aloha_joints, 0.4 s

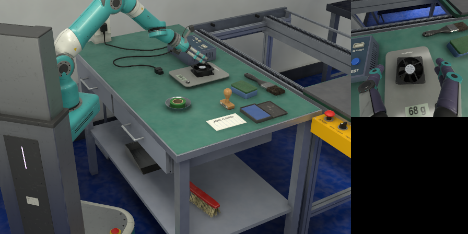R joints 34 46 89 -120 18 -146, 539 -395 104, 49 -63 -60, -79 -61 -1, 100, tips 0 -58 122, 10 57 123, -10 57 123. Torso joints 487. Camera -1350 -864 918, 83 25 -50, 28 -96 -1
[0.601, 0.802, 1.554, -2.096, 0.316, -2.556, 0.94, 0.000, -0.058, 0.122, 0.010, 0.057, 0.123, -0.010, 0.057, 0.123, 0.487]

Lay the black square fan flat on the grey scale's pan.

[0.573, 0.618, 1.725, -2.064, 0.335, -2.575, 0.94, 0.000, -0.058, 0.122, 0.010, 0.057, 0.123, -0.010, 0.056, 0.123, 0.487]
